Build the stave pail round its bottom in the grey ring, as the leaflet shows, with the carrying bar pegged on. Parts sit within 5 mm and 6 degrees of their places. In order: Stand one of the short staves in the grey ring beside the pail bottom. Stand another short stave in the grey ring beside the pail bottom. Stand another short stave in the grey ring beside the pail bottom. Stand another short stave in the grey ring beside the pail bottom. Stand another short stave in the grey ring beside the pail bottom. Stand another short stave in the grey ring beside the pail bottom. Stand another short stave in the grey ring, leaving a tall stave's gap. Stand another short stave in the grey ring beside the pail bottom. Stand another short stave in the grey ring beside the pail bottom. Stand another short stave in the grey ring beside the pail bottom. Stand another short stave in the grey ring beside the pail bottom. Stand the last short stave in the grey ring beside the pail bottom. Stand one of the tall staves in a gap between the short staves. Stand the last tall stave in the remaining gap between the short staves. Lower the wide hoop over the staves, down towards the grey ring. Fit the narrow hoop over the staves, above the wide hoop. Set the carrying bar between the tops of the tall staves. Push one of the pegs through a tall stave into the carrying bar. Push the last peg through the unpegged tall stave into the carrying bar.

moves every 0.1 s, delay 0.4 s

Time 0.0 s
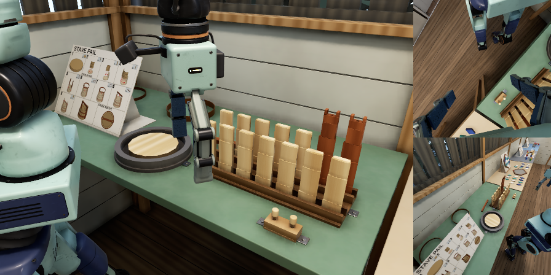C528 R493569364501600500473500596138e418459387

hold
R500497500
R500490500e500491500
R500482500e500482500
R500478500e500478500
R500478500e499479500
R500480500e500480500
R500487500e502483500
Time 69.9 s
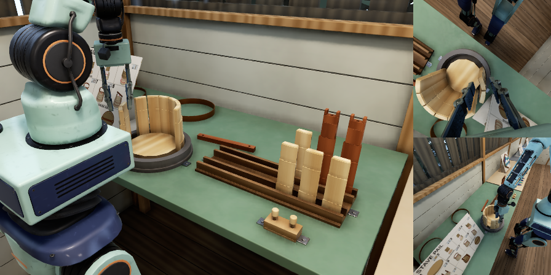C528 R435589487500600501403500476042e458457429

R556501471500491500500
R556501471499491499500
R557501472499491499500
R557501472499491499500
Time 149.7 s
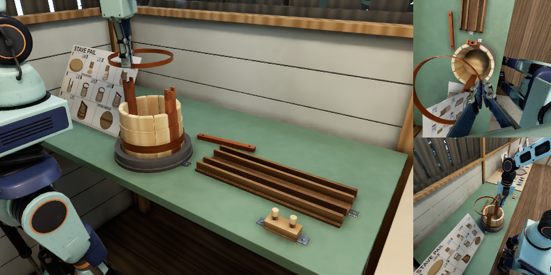C528 R445560481501600506475506403002e381446437

hold
R500499500500500500500
hold
hold
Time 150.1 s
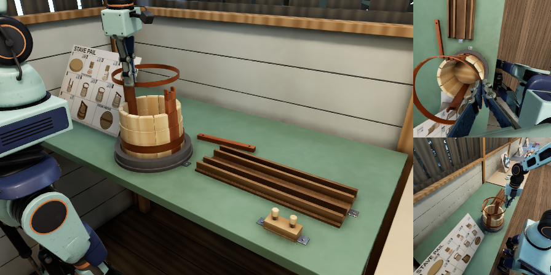C528 R449569468501600505471505404002e384446437

R500503502499500498500
R499506503498500495500
R498508503
R499508501
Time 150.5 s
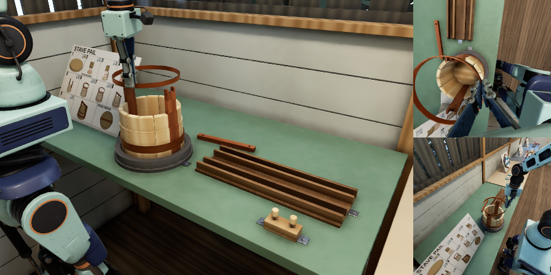C528 R449569468501600504471505404002e384446438

R502506499500500500500
R503502498
R502502498501500501500
R501504499502500502500
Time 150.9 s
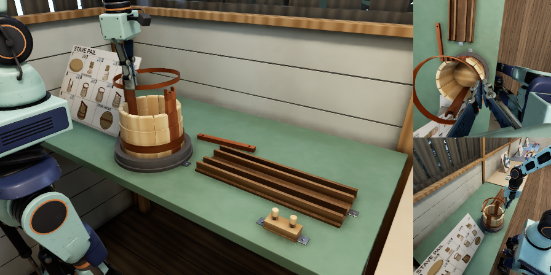C528 R449571469505600502471503404002e384446438

R501507500502500502500
R500509500502500501500
R499507500
R499503500
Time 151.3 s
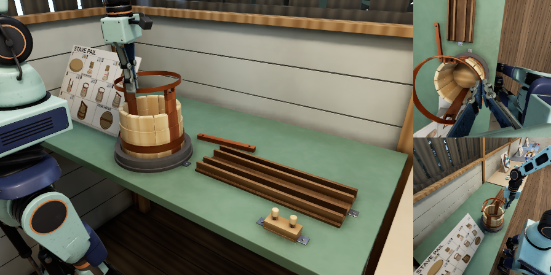C528 R449573468505600502471503404002e386446439

hold
hold
R500509500500500501500
R500518500499500501500
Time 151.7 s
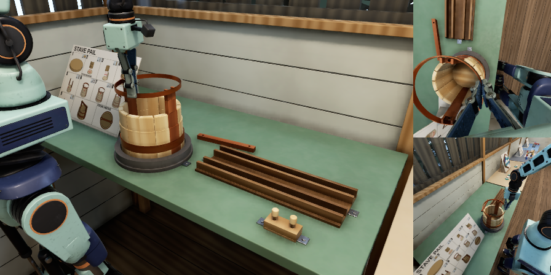C528 R450576469502600504471505404002e389446442

R500522501498500501500
R499521501
R499518500
R500514500
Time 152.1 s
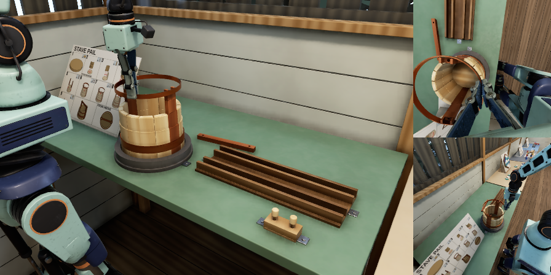C528 R449577469503600505471505404002e390446443

R500510500
R500506500
R500502500500500500500
hold
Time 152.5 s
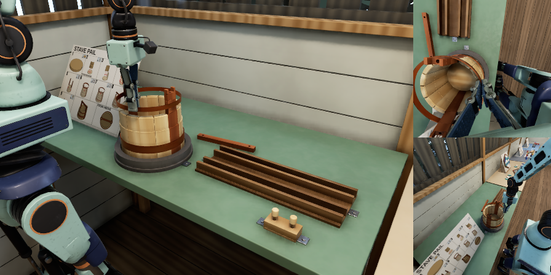C528 R449587469501600502471502404002e398448450

hold
hold
R500500500500500500525
hold
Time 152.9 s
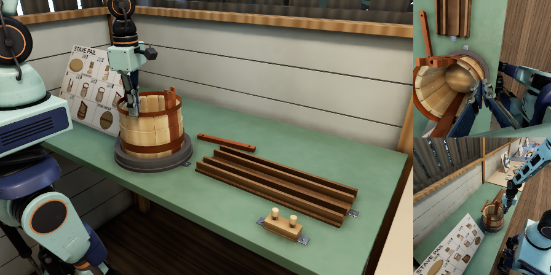C528 R449590469501600502471502404002e401448453

hold
hold
hold
hold
R501492500
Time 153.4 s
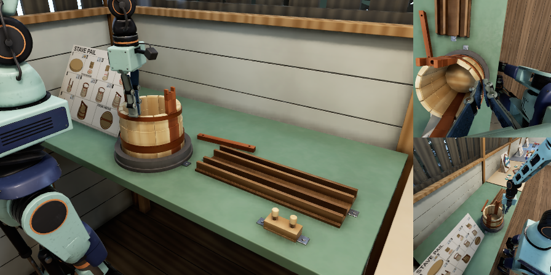C528 R450590469501600502471502404013e401448453

R503477502
R511464506500501500500
R523459512500503500500
R535461519499504500500
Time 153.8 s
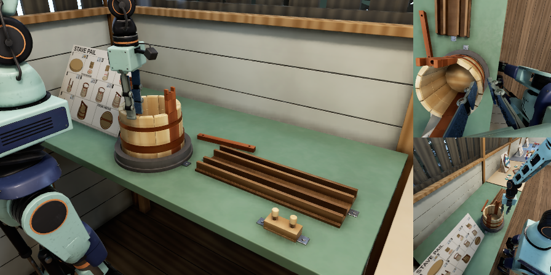C528 R449590469501600502471502404031e401448453

R543466524499504501500
R548473527499504501500
R551483527500505500500
R552497528500505500500
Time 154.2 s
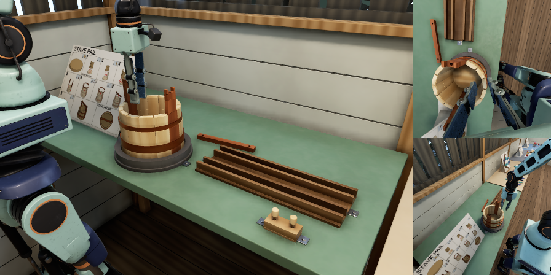C528 R453579470501600502470503405031e394447447

R550514527500505500500
R545530525500505500500
R539541521500504499500
R534548518500503499500
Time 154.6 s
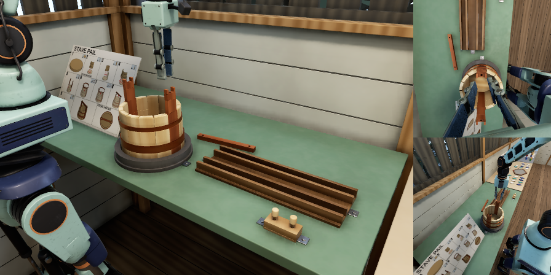C528 R471565480501600501464501407031e403449456

R530552516501503499500e536533527
R529554515501503499500
R527554515500503498500
R527554514500503498500
